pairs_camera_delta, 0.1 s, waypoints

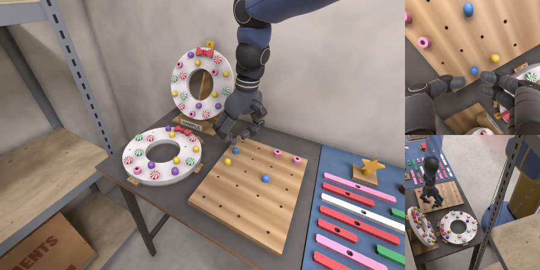R 112 14 612, -2 78 63, -93 22 -30, 24, tips 0 -24 159, 15 23 160, -15 23 160. Base. Camera 1263, -1 -78 -62

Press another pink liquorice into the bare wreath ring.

position x=+31 y=+4 z=-6 rotation rx=+0.0 ry=+2.3 rz=+1.2 grip=-1 thumb thumb_x=+0 thumb_y=+1 thumb_z=-1 index index_x=+0 index_y=+0 index_z=+0 middle middle_x=+0 middle_y=+0 middle_z=+0 | base forward=+0 left=+0 turn_left=+0.0
